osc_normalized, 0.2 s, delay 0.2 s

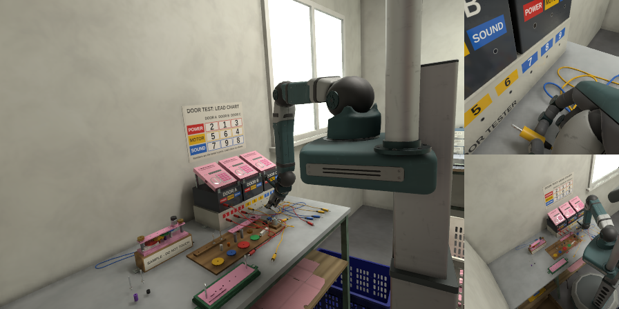R 495 -295 27, 56 26 -79, 5 -96 -28, 1, tips 20 34 107, 21 54 109, 6 45 63. Camera -76 733 527, 58 -79 -18, -81 -57 -10

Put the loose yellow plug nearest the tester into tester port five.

[0.023, -0.010, -0.034, -0.111, 0.004, 0.080, 1.00, 0.006, 0.013, -0.013, -0.001, -0.008, -0.007, 0.000, 0.000, 0.000]
